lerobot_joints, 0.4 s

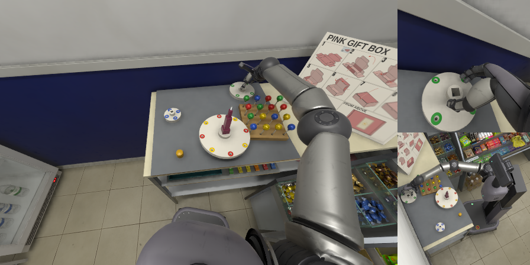R joints 99 20 64 43 -79 -40 52, 741 -121 64, 12 35 -93, 95 -32 0, 51, tips 13 8 104, 20 71 106, 5 71 105, -8 34 55. Torso joints 711. Base. Head 9 56. Camera 121 10 511, 55 9 -83, 16 -99 0
{"j1.pos": 99.5, "j2.pos": 20.2, "j3.pos": 63.8, "j4.pos": 43.0, "j5.pos": -79.1, "j6.pos": -40.5, "j7.pos": 51.6, "grip.pos": 63, "thumb_x.pos": 12.8, "thumb_y.pos": 7.6, "thumb_z.pos": 104.2, "index_x.pos": 19.6, "index_y.pos": 71.1, "index_z.pos": 105.6, "middle_x.pos": 4.9, "middle_y.pos": 70.6, "middle_z.pos": 105.4, "ring_x.pos": -8.4, "ring_y.pos": 34.0, "ring_z.pos": 55.1, "t1.pos": 710.8, "forward.pos": 0.0, "left.pos": 0.0, "turn_left.pos": 0.0, "pan.pos": 9.2, "tilt.pos": 56.3}

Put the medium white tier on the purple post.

{"j1.pos": 97.7, "j2.pos": 20.0, "j3.pos": 62.7, "j4.pos": 43.0, "j5.pos": -79.4, "j6.pos": -38.2, "j7.pos": 52.3, "grip.pos": 48, "thumb_x.pos": 12.8, "thumb_y.pos": 15.4, "thumb_z.pos": 104.2, "index_x.pos": 19.6, "index_y.pos": 65.3, "index_z.pos": 105.6, "middle_x.pos": 4.8, "middle_y.pos": 63.6, "middle_z.pos": 105.4, "ring_x.pos": -8.4, "ring_y.pos": 34.0, "ring_z.pos": 55.1, "t1.pos": 710.8, "forward.pos": -0.1, "left.pos": 0.2, "turn_left.pos": 0.0, "pan.pos": 9.2, "tilt.pos": 56.3}
